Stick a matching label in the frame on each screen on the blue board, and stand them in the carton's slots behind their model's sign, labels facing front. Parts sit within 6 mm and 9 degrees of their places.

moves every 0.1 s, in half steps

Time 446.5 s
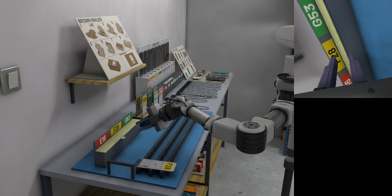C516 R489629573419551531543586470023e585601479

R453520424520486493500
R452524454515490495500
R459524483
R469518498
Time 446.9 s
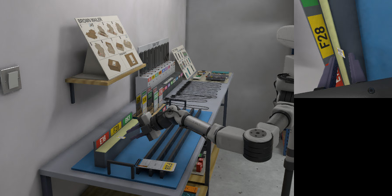C516 R480634562419550530547586483023e588605477

R484508503500500500500
R494504502
hold
hold
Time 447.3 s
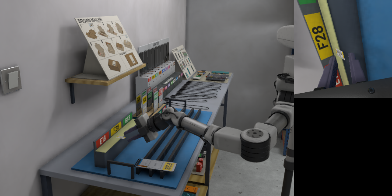C516 R477635563419550530547586483023e587606479

R493502504
R484506506
R478508508
R478508508500500500477
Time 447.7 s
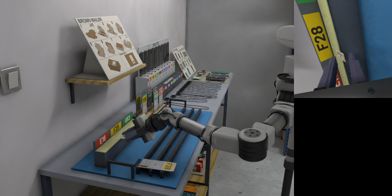C516 R475636563419550530547586483023e585606480

hold
hold
R500500500
hold
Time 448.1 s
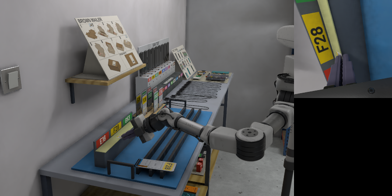C516 R473637564419550530547586483000e584606481

hold
R500500500
R497492500
R496482501
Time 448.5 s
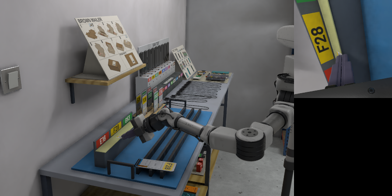C516 R473636564419550530547586483000e583606482

R496472501499498498500e493470501
R503468500498498494500
R519468494495496485500
R537472484493490474500
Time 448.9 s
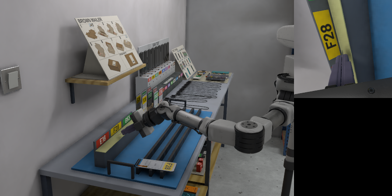C516 R474631564421555528552584482000e582598481

R549480468493478461500
R553488451493466453500
R551500440495454449500
R547506435498446449500
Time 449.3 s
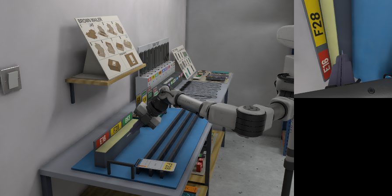C516 R484628555437577510577564493000e581585482

R544510432502440453500
R545510429503434461500
R543510428505430469500
R543510428506426476500
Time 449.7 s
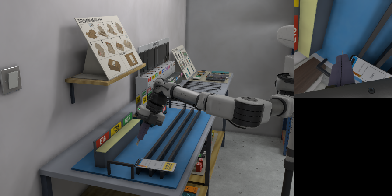C516 R493630541462592489586540532000e580579484

R542510429508426482500
R541510435509426486500
R541510435508426488500
R540512436506426489500
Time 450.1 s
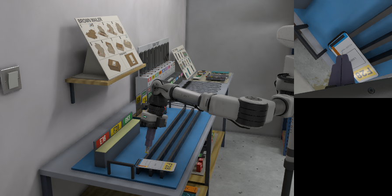C516 R501632529478596481566529569000e583579482

R532518448505436493500
R524526463503448495500
R513530478502466496500
R506526492502480499500
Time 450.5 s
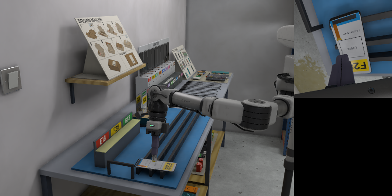C516 R507637519493597478531524592000e585581480

R502514499
hold
R498500501500500500500
hold
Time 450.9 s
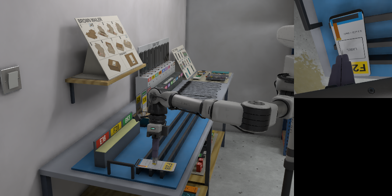C516 R507638519494597478527523593000e584582480

R500502500
R500510500
R500518503502500499500
R502520511510500496500
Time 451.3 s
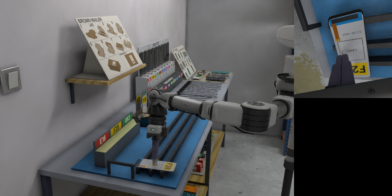C516 R507640519494597478527523593000e584582480

R503518519522500494500
R504522517536500490500
R503524513546500486500
R502522509548500488500
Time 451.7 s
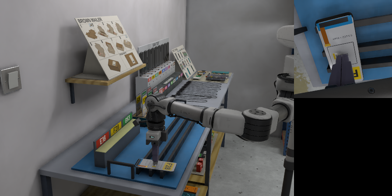C516 R508644522501600500528500596000e586590478

R501518504540500489500
R501516504526500493500
R500514503510500496516
hold
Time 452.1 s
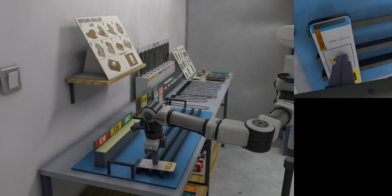C516 R508647523506598520527479594000e588597476

R501508502500500500500
hold
hold
hold
